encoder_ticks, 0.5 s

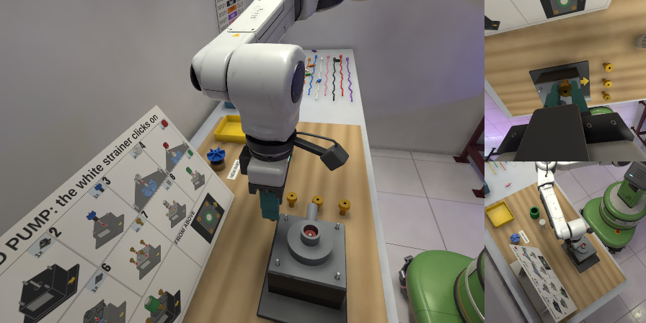R joints 29 89 -103 104 -94 78 -101, 730 168 163, 0 0 -100, -7 -100 0, 24. Torso joints 451. Base. Camera 691 446 494, 23 -74 -63, -97 -21 -10
2381,3064,880,3226,981,2932,895,24,451,0,0,2048

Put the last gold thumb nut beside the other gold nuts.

2544,3029,821,3209,936,2883,728,12,451,0,0,2048
